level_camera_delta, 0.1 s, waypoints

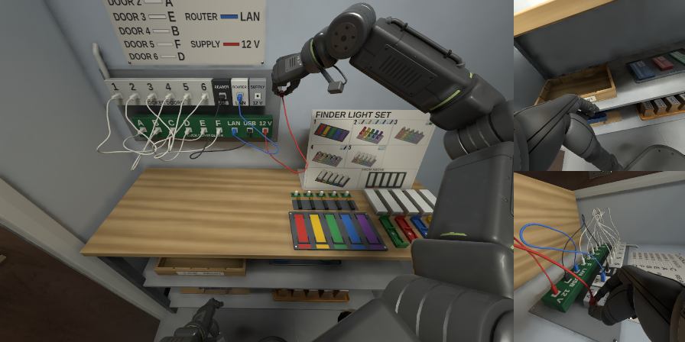R 69 145 510, 1 71 70, -100 0 1, 2, tips 13 29 104, 13 49 105, 6 38 53, -9 35 47, -18 35 42. L -104 665 102, 39 92 -8, 28 -20 -94, 81, tips 13 10 103, 18 -89 104, 3 -90 105, -11 -90 102, -24 -88 86. Base. Head -24 40. Camera 1326, 0 64 76, 100 0 0

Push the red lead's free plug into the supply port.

R440510510500500500498t501509497i502491496m500500500r501499501l501499501 L500500500500500500500 B500499500 E504501
